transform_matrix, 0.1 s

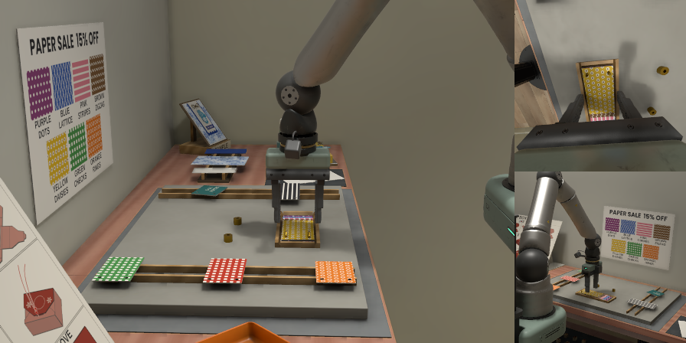R 491 24 58, 0 -3 -100, 100 -1 0, 62. Base. Camera 490 1142 422, 6 -97 -24, -100 -6 -1
matrix: 0.006 1.000 0.002 0.491 1.000 -0.006 -0.029 0.024 -0.029 0.002 -1.000 0.058; gripper: 0.062
base: 0.000 0.000 0.000

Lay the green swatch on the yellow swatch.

matrix: 0.006 1.000 0.020 0.503 1.000 -0.006 -0.022 0.032 -0.022 0.020 -1.000 0.063
